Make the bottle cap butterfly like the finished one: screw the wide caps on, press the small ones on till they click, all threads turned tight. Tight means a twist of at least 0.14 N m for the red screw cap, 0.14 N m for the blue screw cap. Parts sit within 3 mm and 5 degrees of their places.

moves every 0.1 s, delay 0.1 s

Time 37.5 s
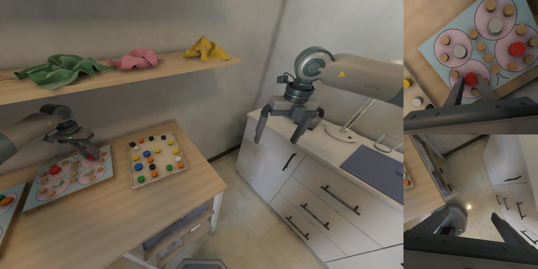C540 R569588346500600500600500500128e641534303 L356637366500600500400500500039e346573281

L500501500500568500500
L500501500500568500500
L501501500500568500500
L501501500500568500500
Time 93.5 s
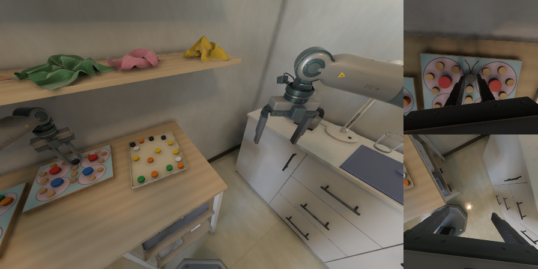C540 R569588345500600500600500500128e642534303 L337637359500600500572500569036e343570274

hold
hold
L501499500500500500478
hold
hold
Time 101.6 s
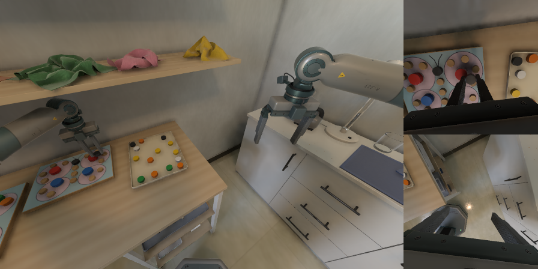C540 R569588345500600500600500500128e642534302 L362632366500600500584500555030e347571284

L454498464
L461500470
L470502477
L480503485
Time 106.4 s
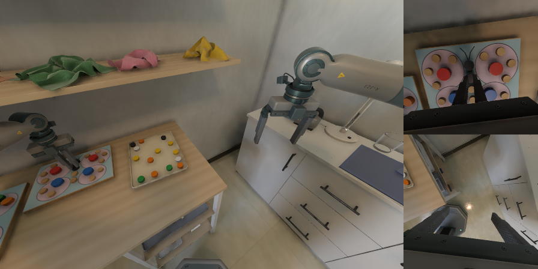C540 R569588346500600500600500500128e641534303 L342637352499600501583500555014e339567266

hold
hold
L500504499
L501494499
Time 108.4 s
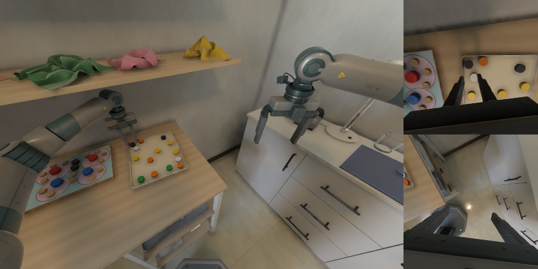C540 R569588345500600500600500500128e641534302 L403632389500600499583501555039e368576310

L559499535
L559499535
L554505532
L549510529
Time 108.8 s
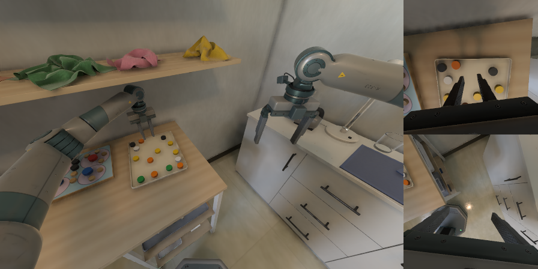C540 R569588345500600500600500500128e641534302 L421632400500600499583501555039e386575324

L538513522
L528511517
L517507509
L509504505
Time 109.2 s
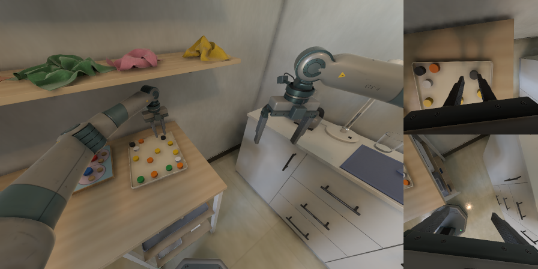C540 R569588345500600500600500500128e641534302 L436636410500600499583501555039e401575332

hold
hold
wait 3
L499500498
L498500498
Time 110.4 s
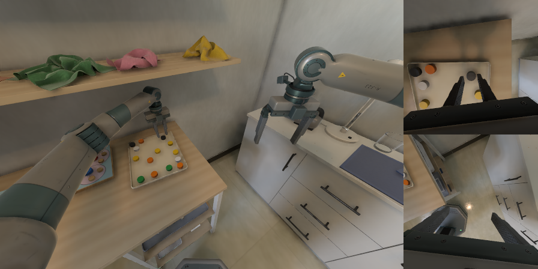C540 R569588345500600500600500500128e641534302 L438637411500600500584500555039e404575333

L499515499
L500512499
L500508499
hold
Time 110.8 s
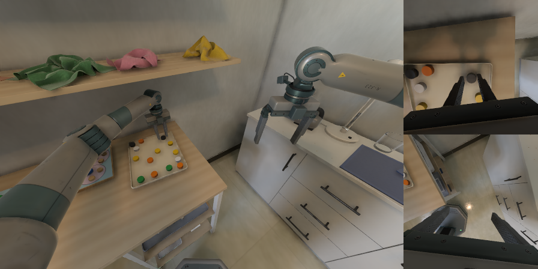C540 R569588345500600500600500500128e641534302 L437641411500600500583500555039e404577332

hold
hold
L500499499500500500461
hold
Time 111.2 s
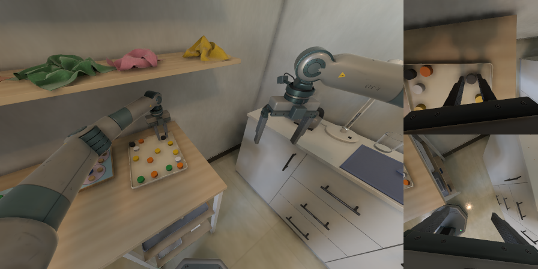C540 R569588345500600500600500500128e641534302 L438643411500600500584500555039e404578332

hold
hold
L499494498
L499484498
L495476496
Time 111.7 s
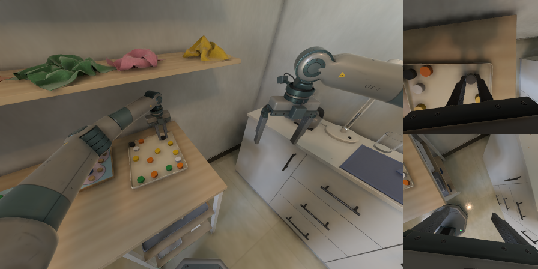C540 R569588345500600500600500500128e641534302 L438643411500600499584501555031e404578332

L489472491
L478476483
L467482474
L456489466
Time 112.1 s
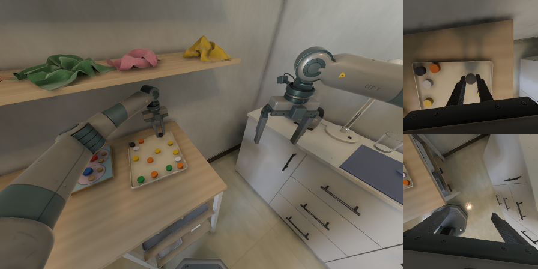C540 R569588345500600500600500500128e641534302 L434634408500600500584500555031e399575331

L449494461
L445497458
L444499457
L444500457e451504459
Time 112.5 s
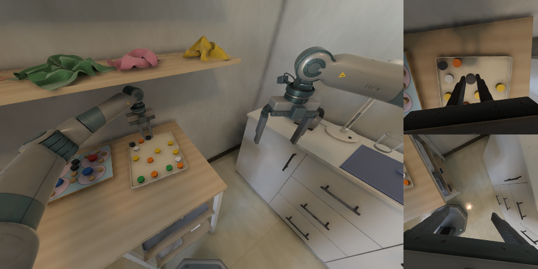C540 R569588345500600500600500500128e641534302 L419632396500600500584500555031e381575320

L444499457e454503457
L444499457
L444499457
L445499457
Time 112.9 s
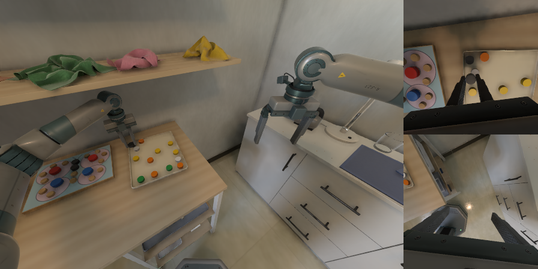C540 R569588345500600500600500500128e641534302 L399632382500600500584500555031e363576305

L445499457
L444499457
L444499457500500500500
L444499457
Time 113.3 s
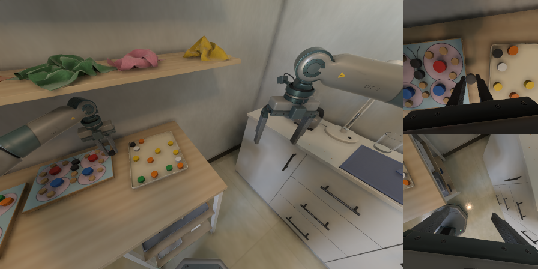C540 R569588345500600500600500500128e641534302 L382632369500600500584500555031e350573288

L445499457
L447499459
L451498462
L459500468
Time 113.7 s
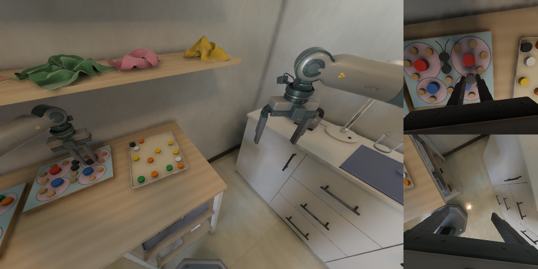C540 R569588345500600500600500500128e642534303 L361632352500600500584500555031e341568269

L469502476
L480503484
L489502490
L495501494
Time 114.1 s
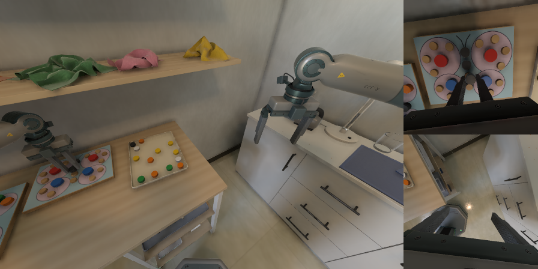C540 R569588346500600500600500500128e642534303 L349633343500600500584500555031e337563259

hold
hold
hold
hold
hold
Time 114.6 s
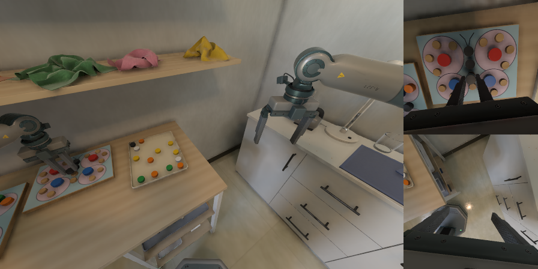C540 R569588346500600500600500500128e642534303 L347633342500600500583500555031e337563257

L502499500
L502498501
hold
L501498500
hold
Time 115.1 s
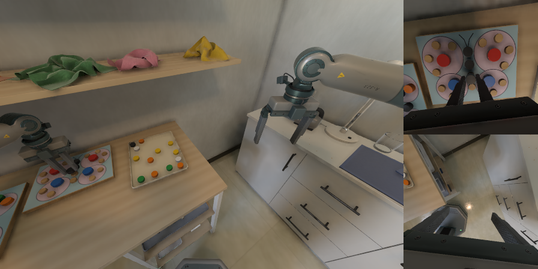C540 R569588346500600500600500500128e642534303 L348633342500600500584500555031e337563258

hold
L501504499
L501510499
L501515499
L501515499
L501511499
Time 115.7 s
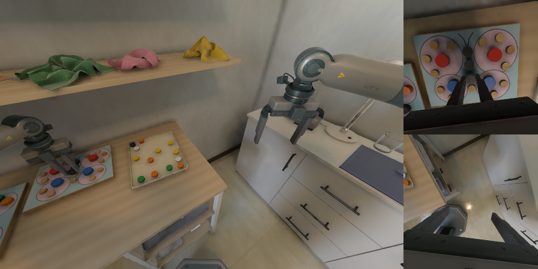C540 R569588346500600500600500500128e641534303 L348636342500600500583500555031e337564258

L501506499
L501502499
L501502499500500500510
L500502499500500500505
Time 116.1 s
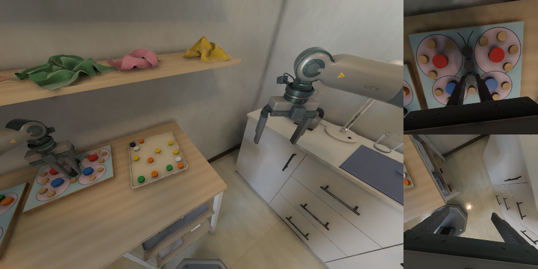C540 R569588346500600500600500500128e641534303 L348639343500600500583500555031e337565258

hold
L500498499
L501496499
L501487499
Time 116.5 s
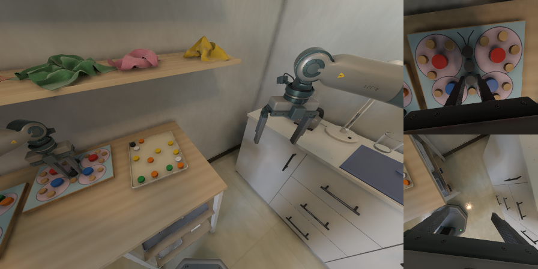C540 R569588346500600500600500500128e642534303 L347640342500600500583500555036e337565258

L501480499
L501481499
L501490499
hold
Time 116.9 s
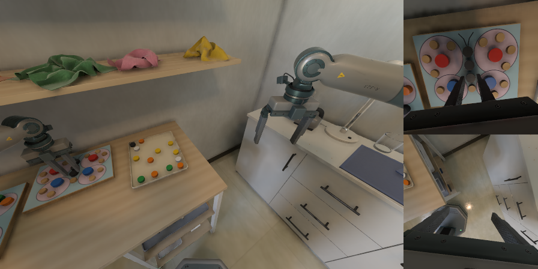C540 R569588346500600500600500500128e642534303 L348635342500600500583500555036e337564258

hold
hold
L500499499500500500478
hold
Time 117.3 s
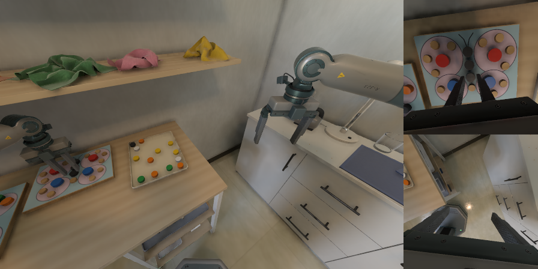C540 R569588346500600500600500500128e642534303 L348635342500600500583500555036e337564258

hold
L501498499
L501500499
L501503499
L501509499
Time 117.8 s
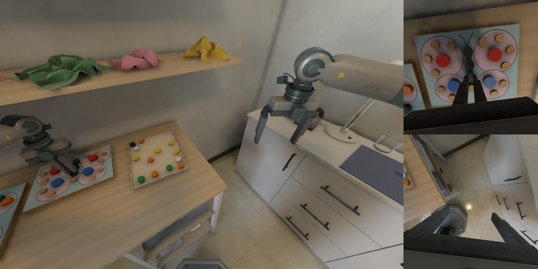C540 R569588346500600500600500500128e642534303 L347635342500600500583500555014e337564258

L501516499
L501517499
hold
hold
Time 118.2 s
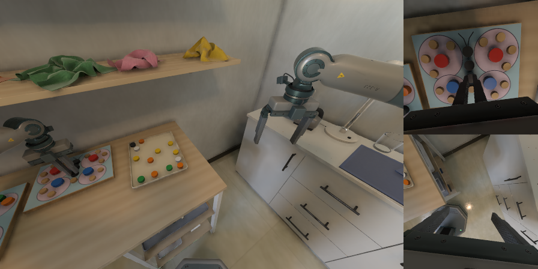C540 R569588346500600500600500500128e641534304 L347637343500600501583500555014e336564259

hold
hold
hold
L500504499
L501494500
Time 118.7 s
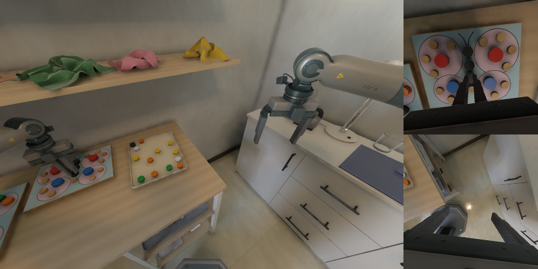C540 R569588346500600500600500500128e641534304 L347637343500600501583500555014e336565259

L508486502500496500500
L517480506500491500500
L530482509500485500500
L540489514500481500526
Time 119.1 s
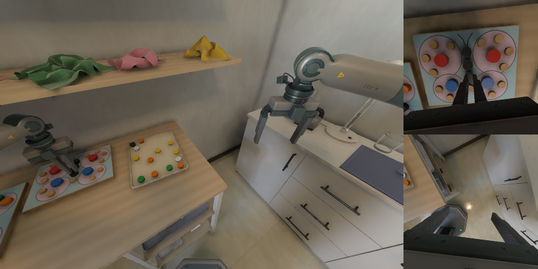C540 R569588346500600500600500500128e642534303 L350634343500600500581500559014e338564259

L549496519500479500500
L554499521500478500500
L557499522500478500500e516515538
L558498522500478500500e519512542
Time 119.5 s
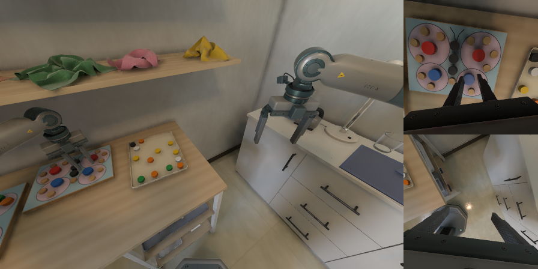C540 R569588346500600500600500500128e641534303 L362632349500600500567500574040e340568268

L558498522500478500500e521513542
L558499522500478500500
L558500522501477500500
L557500521501477500500
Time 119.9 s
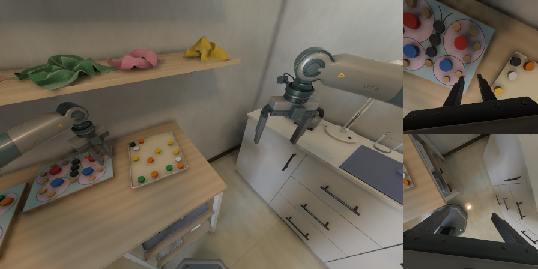C540 R569588345500600500600500500128e641534303 L382632357500600499546501589040e347573282

L554505520500478500500
L548510518500479500500
L538513514500482500500
L528511510501485499500
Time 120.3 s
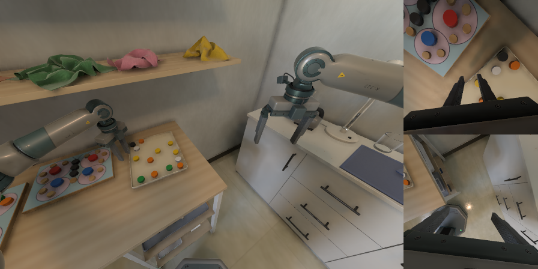C540 R569588345500600500600500500128e641534303 L403633365499600499517501598040e356578296

L516507505501491499500
L509504503501495499500
L504501501500498500500
L502500500
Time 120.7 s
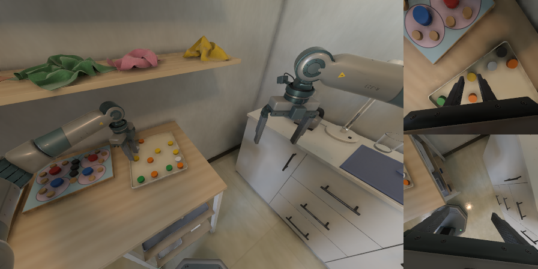C540 R569588345500600500600500500128e641534302 L410637368500600500503500600040e361581300

hold
hold
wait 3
L499500498
hold
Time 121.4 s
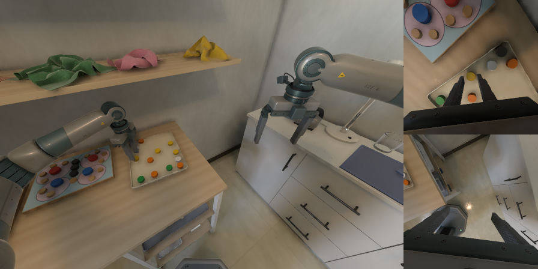C540 R569588345500600500600500500128e641534302 L411637368500600499503501600040e361581300

hold
hold
hold
L500506499
L500512500
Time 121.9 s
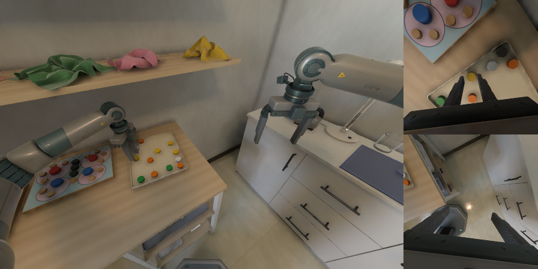C540 R569588345500600500600500500128e641534302 L410637368500600499503501600040e361581300

L500515500
L500513500
L500508499
hold
